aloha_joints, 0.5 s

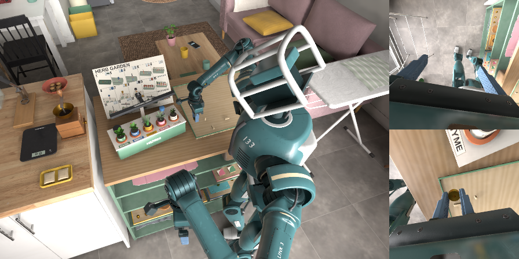R joints 76 101 -107 123 -106 63 9, 258 -441 120, 0 -1 -100, 28 -96 1, 24. L joints 113 64 -87 124 -68 104 -117, 339 250 396, 0 0 -100, 0 -100 0, 110. Torso joints 491. Base. Camera 319 583 1174, -3 -66 -75, -100 7 -2
[1.970, 1.120, -1.517, 2.166, -1.187, 1.808, -2.045, 1.00, 1.328, 1.754, -1.871, 2.144, -1.850, 1.105, 0.166, 0.22, 0.491, 0.000, 0.000, 0.000]

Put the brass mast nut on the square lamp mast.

[1.968, 1.121, -1.519, 2.167, -1.190, 1.806, -2.045, 1.00, 1.533, 1.634, -1.565, 2.154, -1.590, 1.550, -0.075, 0.00, 0.492, 0.000, 0.000, 0.000]
